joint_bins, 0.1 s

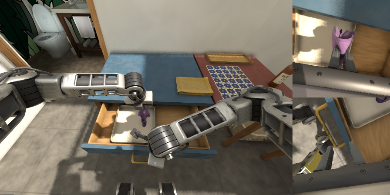R joints 63 21 -106 128 -132 89 35, 239 -39 141, 13 1 -99, 96 -23 13, 40. L joints 72 23 -94 102 -123 75 80, 434 20 177, 25 -10 -96, -7 -99 9, 9. Torso joints 439. Base. Head 0 50. Camera 117 0 624, 64 0 -77, 0 -100 0

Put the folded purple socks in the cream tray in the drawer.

133 139 134 132 132 128 133 92 121 127 124 123 121 120 127 14 129 128 128 128 128 128
